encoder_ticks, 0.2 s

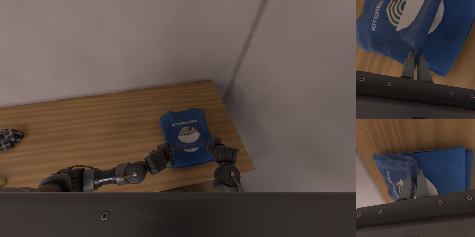R joints -14 0 -15 112 19 -60 73, 437 -185 904, 60 5 -80, -78 -16 -60, 8. L joints 20 24 -81 109 18 -66 -8, 394 31 904, 53 -29 -80, -84 -30 -45, 8. Torso joints 946. Base. Head 0 56. Camera 121 0 1629, 56 0 -83, 0 -100 0
1891,2043,1872,3320,2263,1365,2883,8,2279,2321,1125,3288,2248,1299,1952,8,946,0,0,2048,2047,2687

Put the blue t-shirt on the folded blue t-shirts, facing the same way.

1872,2046,1874,3313,2261,1374,2884,7,2259,2316,1131,3277,2225,1307,1964,7,946,0,0,2048,2047,2687
